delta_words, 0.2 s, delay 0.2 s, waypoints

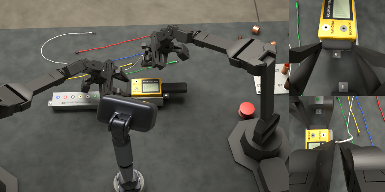R -40 1228 922, -52 86 -3, -4 2 100, 6. L -110 1290 859, 69 73 0, -1 0 -100, 60. Camera 2167, -3 84 54, 100 3 0

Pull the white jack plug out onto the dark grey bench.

R right 13 down 37 away 16 ccw 5 tipright 5 close 2 L right 0 tipleft 1 close 5
